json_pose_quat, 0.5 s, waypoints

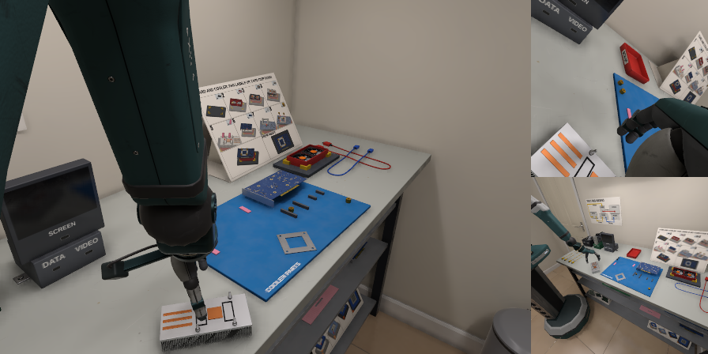R 553 95 87, 4 -13 -99, 94 35 0, 88, tips 15 -5 124, 21 98 125, 4 98 125. Base. Camera 147 -55 478, 90 10 -43, 12 -99 2
{"arm": {"position": [0.553, 0.095, 0.087], "rotation": [0.054, 0.570, 0.819, -0.041], "gripper": 0.088, "thumb": [0.015, -0.005, 0.124], "index": [0.021, 0.098, 0.125], "middle": [0.004, 0.098, 0.125]}, "base": [0.000, 0.000, 0.000]}

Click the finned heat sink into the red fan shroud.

{"arm": {"position": [0.554, 0.090, 0.021], "rotation": [0.058, 0.571, 0.818, -0.039]}, "base": [0.000, 0.000, -0.001]}
